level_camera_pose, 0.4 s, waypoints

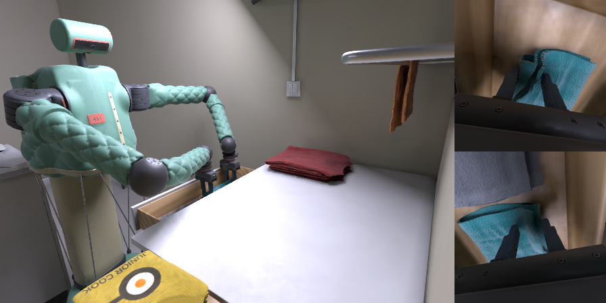R -127 573 1188, 3 100 -3, -77 4 64, 39. L -4 573 1335, 3 100 -3, 77 -4 -64, 40. Base. Camera 1285, -1 29 96, 100 4 0
R468643547503600497423504564039 L499643584503600497577496436040 B500500500

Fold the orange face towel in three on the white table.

R469627546501600499423501564045 L499627583501600499577499436045
